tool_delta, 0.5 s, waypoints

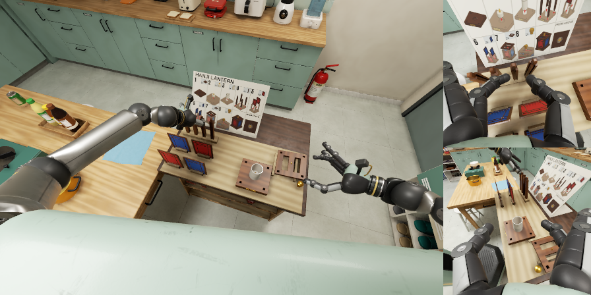R 315 546 248, -78 37 50, 53 -2 85, 85, tips 0 -52 145, 23 100 131, 0 50 147, -23 100 131. L -114 622 544, 35 72 60, 83 6 -55, 27, tips 0 25 145, 23 -102 129, 0 -20 146, -23 -98 133. Base. Head 6 58. Camera 851, 0 85 52, 100 0 0

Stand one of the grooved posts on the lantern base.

R500500500500500500501t500499500i500502498m500500500r500502498 L457411502517500472501t500498500i500500500m500498500r500499499 B500500500
